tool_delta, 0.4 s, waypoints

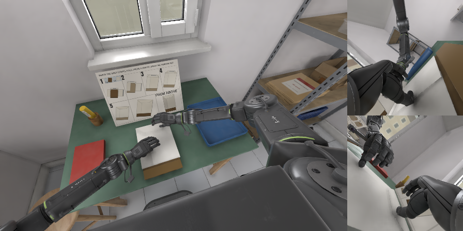R -88 587 371, -68 73 9, -74 -67 -8, 35, tips 11 18 104, 18 65 105, 3 66 105, -10 66 102, -23 68 92. L -93 591 248, 46 72 52, -66 67 -34, 36, tips 12 -17 100, 18 -65 105, 3 -66 105, -11 -66 102, -23 -68 92. Base. Camera 633, 0 80 60, 100 0 0

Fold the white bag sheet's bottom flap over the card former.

R513530530500500500507t503492500i500500500m500500500r500500500 L500503504500500500516t504516502i500500500m500501500r500500500l500500500 B500500500
